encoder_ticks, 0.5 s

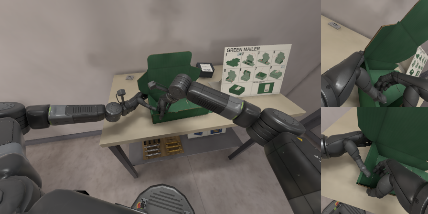R joints 78 10 -78 88 65 -74 65, 457 112 930, -34 20 -92, 91 32 -27, 56, tips 14 9 124, 21 79 125, 4 81 125, -12 76 121, -28 79 109. L joints 75 65 -102 114 149 23 11, 519 159 960, 34 -89 -29, -93 -37 3, 96, tips 15 26 115, 20 -120 116, 4 -120 117, -12 -121 113, -28 -116 93. Torso joints 293. Base. Head 13 45. Camera 90 20 1383, 66 16 -73, 23 -97 -1
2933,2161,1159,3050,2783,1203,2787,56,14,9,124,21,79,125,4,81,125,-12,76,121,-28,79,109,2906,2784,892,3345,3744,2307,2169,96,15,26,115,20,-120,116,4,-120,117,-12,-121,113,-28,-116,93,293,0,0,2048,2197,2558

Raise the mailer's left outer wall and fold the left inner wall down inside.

2932,2152,1160,3030,2802,1204,2754,55,15,10,124,21,80,125,4,82,125,-12,76,121,-27,78,109,2893,2782,899,3345,3726,2317,2175,96,9,26,115,21,-120,116,4,-120,117,-12,-121,113,-28,-117,92,292,0,0,2048,2197,2558
